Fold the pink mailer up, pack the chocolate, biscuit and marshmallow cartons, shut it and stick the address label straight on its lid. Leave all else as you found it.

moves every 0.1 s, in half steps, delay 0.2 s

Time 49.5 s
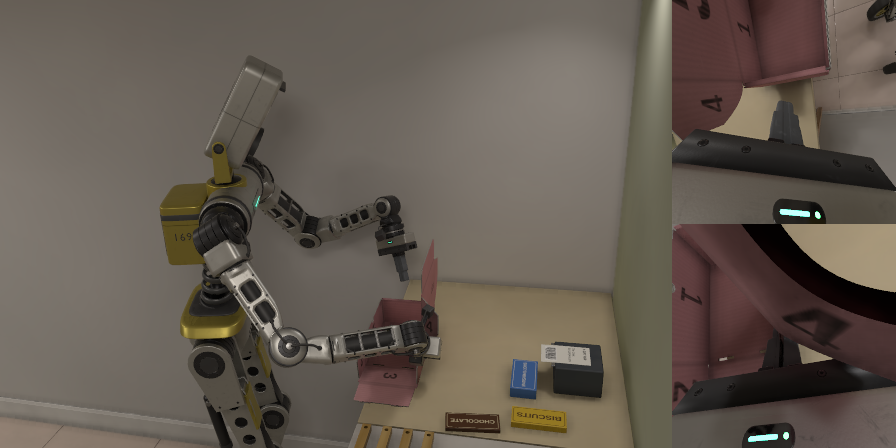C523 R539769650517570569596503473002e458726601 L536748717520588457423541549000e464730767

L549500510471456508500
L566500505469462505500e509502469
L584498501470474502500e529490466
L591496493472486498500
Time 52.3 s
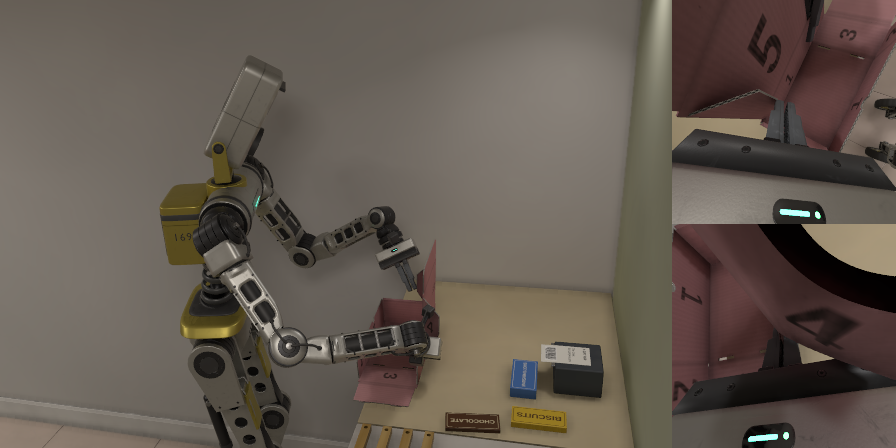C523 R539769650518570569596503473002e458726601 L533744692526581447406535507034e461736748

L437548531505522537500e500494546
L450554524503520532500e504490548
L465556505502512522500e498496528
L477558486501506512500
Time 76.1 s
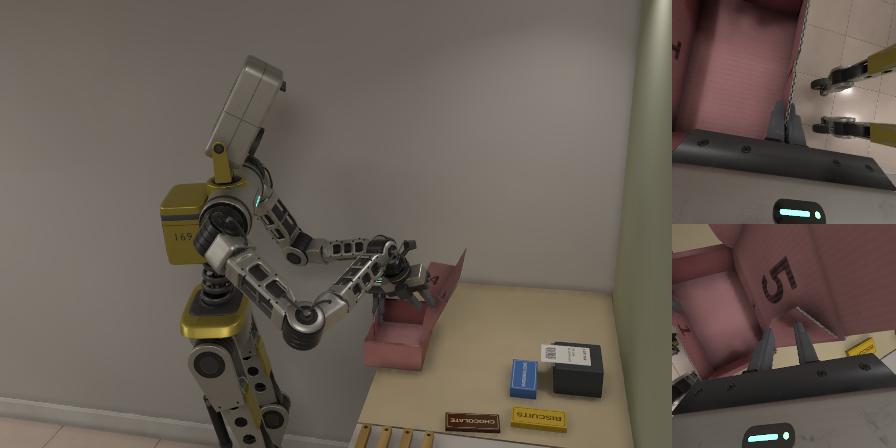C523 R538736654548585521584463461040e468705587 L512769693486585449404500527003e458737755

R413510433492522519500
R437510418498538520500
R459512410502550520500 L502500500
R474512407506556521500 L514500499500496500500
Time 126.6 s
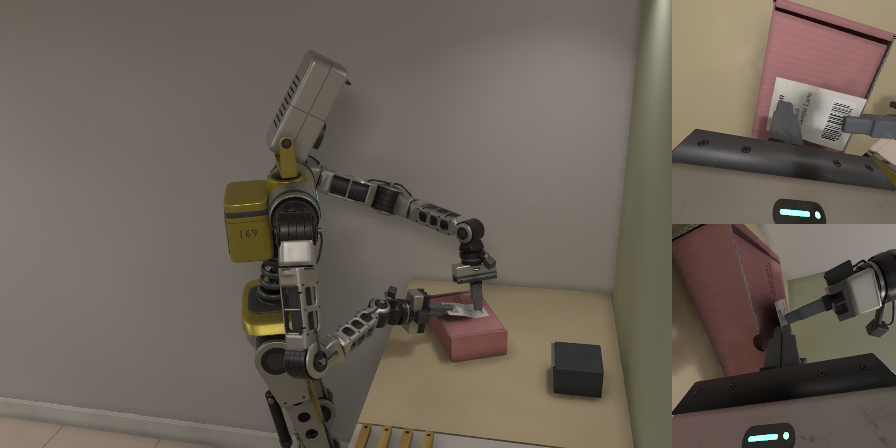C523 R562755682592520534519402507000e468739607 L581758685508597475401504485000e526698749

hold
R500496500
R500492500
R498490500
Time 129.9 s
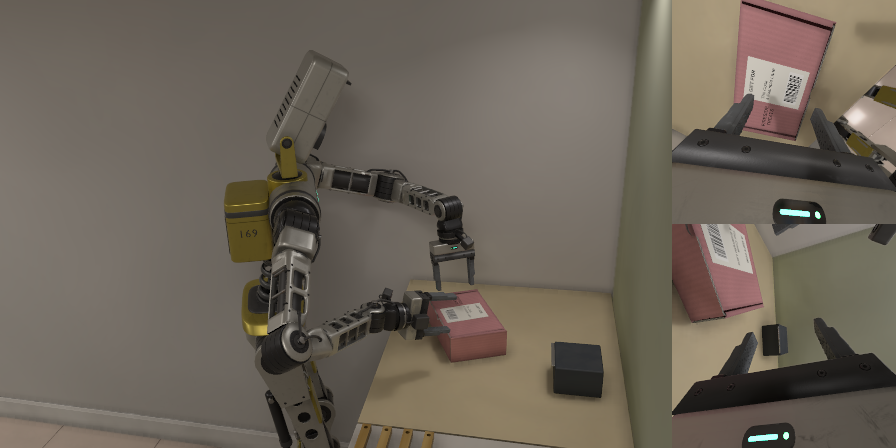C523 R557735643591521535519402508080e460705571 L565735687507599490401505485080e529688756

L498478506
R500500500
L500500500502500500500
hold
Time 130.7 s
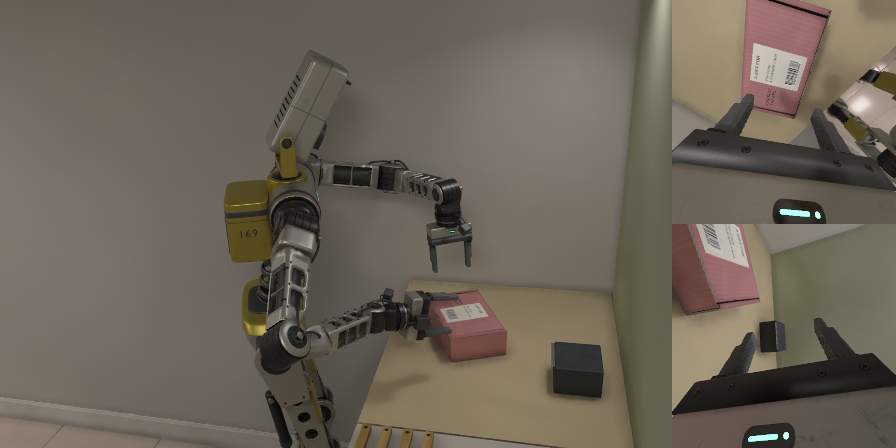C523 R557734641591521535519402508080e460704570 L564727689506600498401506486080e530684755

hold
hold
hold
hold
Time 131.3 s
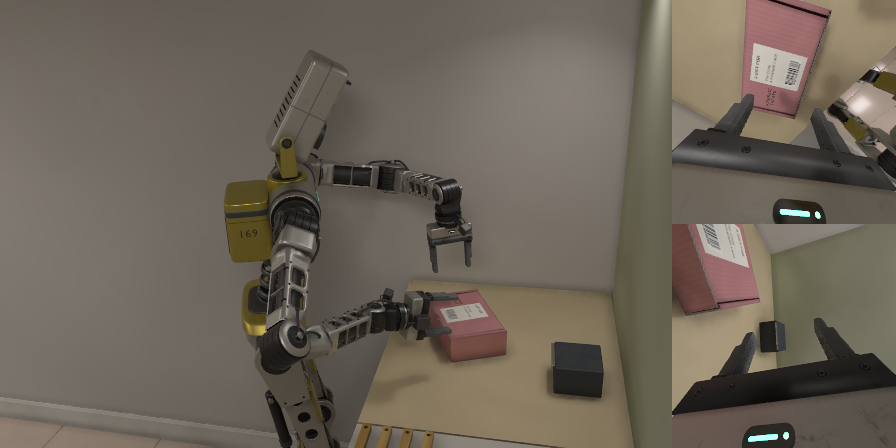C523 R557734641591521535519402508080e460704570 L564727689506600498401506486080e530684755

done
